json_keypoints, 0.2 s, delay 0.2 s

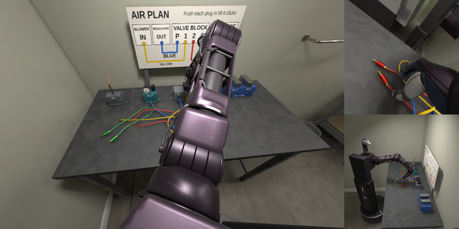R 92 -563 59, -6 -14 -99, -37 92 -10, 34, tips 12 16 104, 20 63 105, 5 63 105, -8 34 56, -18 33 50. Base. Head -71 48. Camera 75 -79 532, 22 -63 -74, -95 -32 0
{"arm": {"points": [98.5, -546.4, 178.2, 101.6, -587.8, 62.3, 81.5, -537.5, 56.6], "thumb": [12.4, 15.8, 104.4], "index": [20.0, 62.8, 104.9], "middle": [5.4, 62.9, 105.2], "ring": [-7.9, 33.8, 55.7], "little": [-17.9, 32.9, 49.8]}, "base": [0.0, 0.0, 0.000], "head": [-1.241, 0.835]}

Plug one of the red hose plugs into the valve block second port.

{"arm": {"points": [78.0, -552.2, 151.3, 81.0, -593.7, 35.5, 60.9, -543.3, 29.7], "thumb": [12.5, 15.5, 104.4], "ring": [-8.0, 33.8, 55.8], "little": [-17.7, 32.9, 49.8]}, "base": [0.1, -0.1, 0.000]}
